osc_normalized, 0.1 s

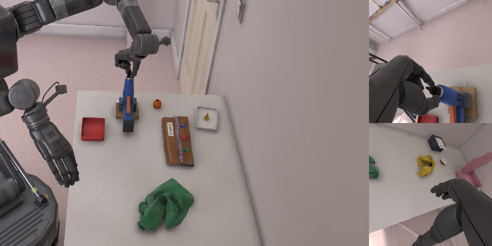R 603 -120 302, 0 0 -100, 100 0 0, 96, tips 15 -12 123, 21 106 124, 4 106 125, -13 107 122, -28 104 102. L 340 431 195, 0 0 -100, 97 -25 0, 8, tips 15 -30 124, 16 -63 126, 6 -43 74, -10 -40 66, -22 -39 59. Base. Camera 1340 -702 1316, -40 63 -66, 77 63 13

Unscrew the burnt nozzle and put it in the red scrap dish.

[0.000, 0.000, 0.000, 0.000, 0.000, 0.000, -1.00, 0.000, 0.000, 0.000, 0.000, 0.000, 0.000, 0.000, 0.000, 0.000, 0.000, 0.000, 0.000, 0.000, 0.000, 0.000, 0.000, 0.001, -0.002, 0.004, -0.004, 0.094, 0.92, 0.000, -0.013, 0.001, 0.000, -0.006, 0.001, 0.000, 0.000, 0.000, 0.000, 0.000, 0.000, 0.000, 0.000, 0.000, 0.000, 0.000, 0.000]
